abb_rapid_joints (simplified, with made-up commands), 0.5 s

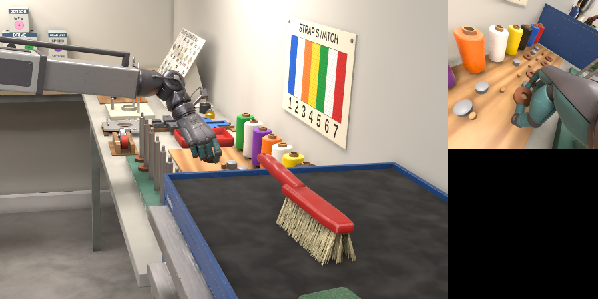R joints -10 81 217 -39 -67 103, 826 37 56, 28 7 -96, 25 -97 0, 17, tips 17 22 105, 17 75 105, 6 33 81, -8 30 73, -17 31 65. Torso joints 607. Base. Camera 404 -1589 589, 26 92 -28, 96 -26 4
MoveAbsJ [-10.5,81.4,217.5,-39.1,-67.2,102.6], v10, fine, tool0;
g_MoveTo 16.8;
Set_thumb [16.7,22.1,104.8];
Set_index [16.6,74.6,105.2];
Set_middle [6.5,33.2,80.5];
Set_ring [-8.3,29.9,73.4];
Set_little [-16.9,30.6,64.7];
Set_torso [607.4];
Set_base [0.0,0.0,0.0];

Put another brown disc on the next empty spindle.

MoveAbsJ [-11.6,87.8,131.1,-38.6,-74.6,101.2], v800, fine, tool0;
g_MoveTo 1.2;
Set_thumb [17.7,27.6,103.7];
Set_index [17.7,68.6,103.2];
Set_middle [6.5,31.8,74.3];
Set_ring [-8.1,28.1,66.7];
Set_little [-16.2,30.8,60.0];
Set_base [0.1,0.0,0.0];
